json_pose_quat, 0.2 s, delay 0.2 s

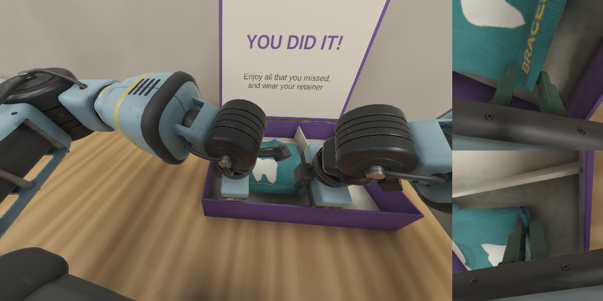R 491 -101 43, 30 6 -95, -94 -17 -31, 8. L 467 58 41, 31 4 -95, -93 -18 -31, 30. Base. Head 15 42. Camera 241 22 359, 72 19 -67, 26 -97 0
{"right": {"position": [0.491, -0.101, 0.043], "rotation": [0.120, -0.758, 0.633, -0.100], "gripper": 0.008}, "left": {"position": [0.467, 0.058, 0.041], "rotation": [0.114, -0.761, 0.629, -0.109], "gripper": 0.030}, "base": [0.000, 0.000, 0.000], "head": [0.260, 0.732]}

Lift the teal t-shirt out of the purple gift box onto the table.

{"left": {"position": [0.470, 0.041, 0.041], "rotation": [0.056, -0.746, 0.639, -0.178]}}
